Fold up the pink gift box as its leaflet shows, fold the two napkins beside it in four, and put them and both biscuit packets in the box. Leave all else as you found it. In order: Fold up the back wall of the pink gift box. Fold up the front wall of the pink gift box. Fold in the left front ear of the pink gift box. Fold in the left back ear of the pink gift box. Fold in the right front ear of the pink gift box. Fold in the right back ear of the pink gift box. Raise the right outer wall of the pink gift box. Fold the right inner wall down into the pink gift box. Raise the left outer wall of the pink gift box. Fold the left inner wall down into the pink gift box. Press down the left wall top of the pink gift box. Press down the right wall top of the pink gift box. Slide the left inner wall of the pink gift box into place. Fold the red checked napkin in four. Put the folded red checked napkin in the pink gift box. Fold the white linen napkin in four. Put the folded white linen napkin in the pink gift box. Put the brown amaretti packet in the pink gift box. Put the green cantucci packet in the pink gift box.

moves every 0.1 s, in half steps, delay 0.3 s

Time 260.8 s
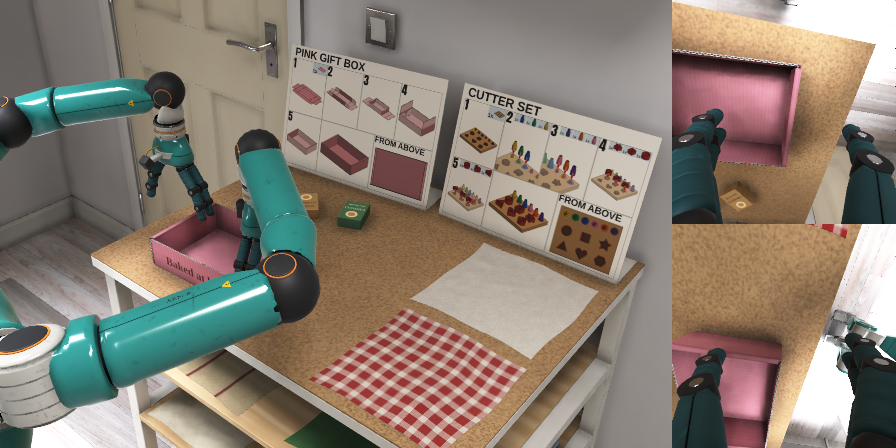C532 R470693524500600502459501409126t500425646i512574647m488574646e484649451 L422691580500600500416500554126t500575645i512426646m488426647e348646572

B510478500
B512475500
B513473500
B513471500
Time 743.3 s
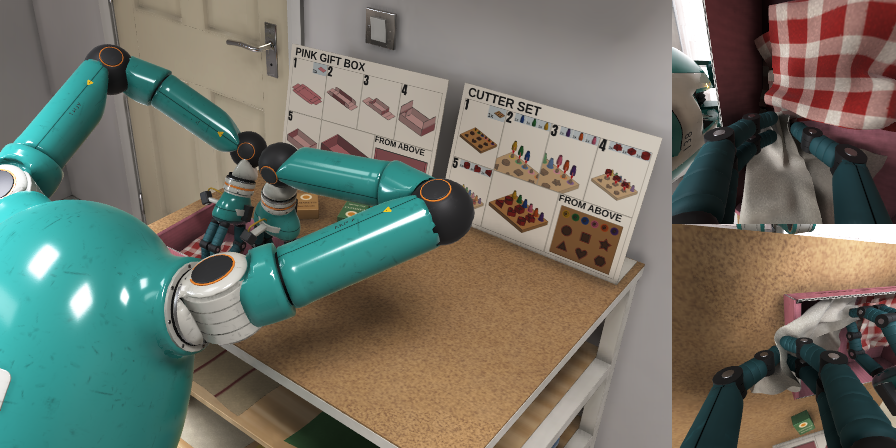C532 R472698536491597521420480557000t500492646i512504647m488503648e538637479 L444715559475590465553543573013t500516645i512486647m488486647e393627591

Lt500495500i500506500m500506500
Lt500495500i500506500m500506500
Lt500495500i500506499m500506499
Lt500495500i500505499
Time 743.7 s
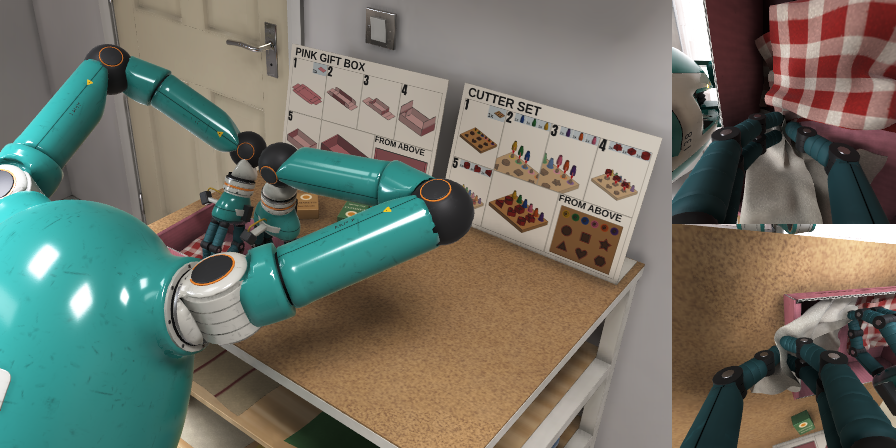C532 R472698536491597521420480557000t500492646i512504647m488503648e538637479 L444715559475590465553543573001t500510645i512492647m488492647e393627591

Lt500497499i500503499
Lt500493496i500506497m500508497
Lt500489494i500510496m500511495
Lt500487494i500510496m500512495
hold
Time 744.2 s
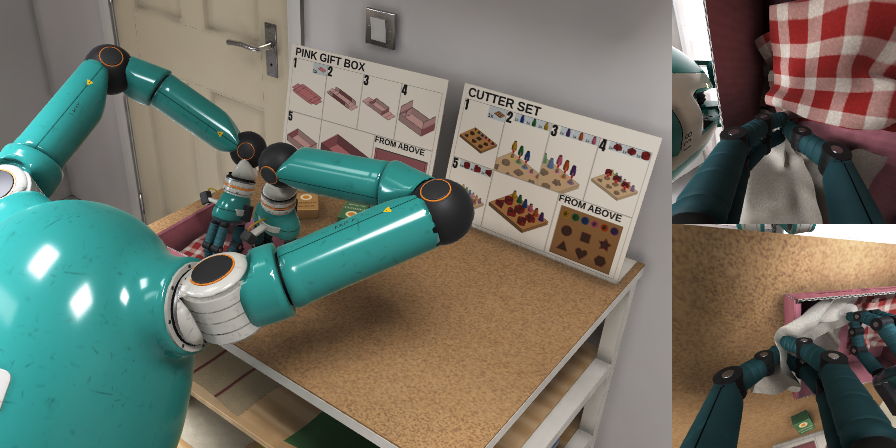C532 R472698536491597521420480557000t500492646i512504647m488503648e538637479 L444715559475590465553543573000t500506646i512497647m488496647e393627591

Li500509496
hold
hold
hold
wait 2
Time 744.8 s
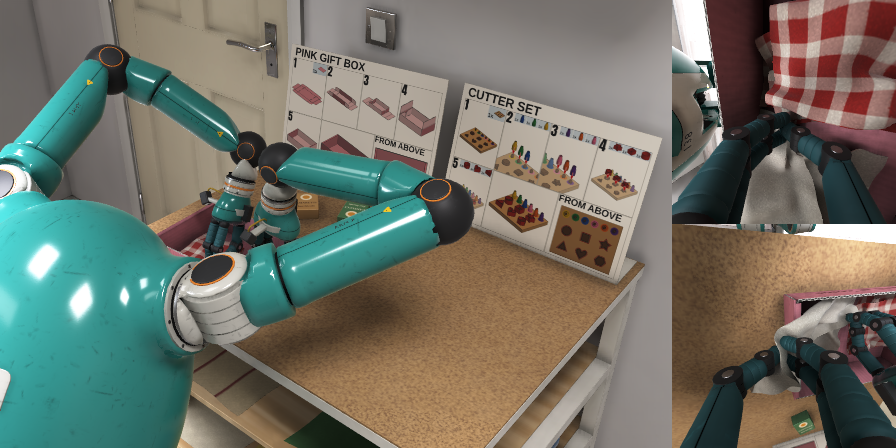C532 R472698536491597521420480557000t500492646i512504647m488503648e538637479 L444715559475590464552544573000t500504646i512498647m488497647e393627591

hold
hold
hold
hold
hold
